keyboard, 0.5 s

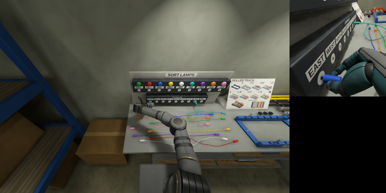R 56 652 639, 2 62 79, 100 0 -3, 4, tips 13 27 104, 14 49 106, 6 38 53. Base. Head 0 42. Camera 741, 0 66 75, 100 0 0

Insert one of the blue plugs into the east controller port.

> a1 r1 w2 x4 thumb 3 15 -9 index 4 -15 -11 middle 0 0 -1
